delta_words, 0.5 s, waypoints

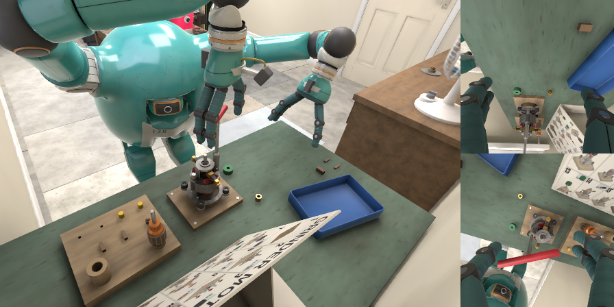R 5 284 427, 1 100 0, -49 0 -87, 106, tips 0 -62 145, 12 61 146, -12 61 147. L 202 396 587, -33 91 -27, 63 0 -77, 126, tips 0 75 145, 12 -74 147, -12 -74 147. Base. Camera 526, 4 65 76, 100 -7 0

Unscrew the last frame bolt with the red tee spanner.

R left 11 up 1 away 29 ccw 5 tipleft 1 open 1t500500500i500501500m500500500 L right 0i500500500 B500500500
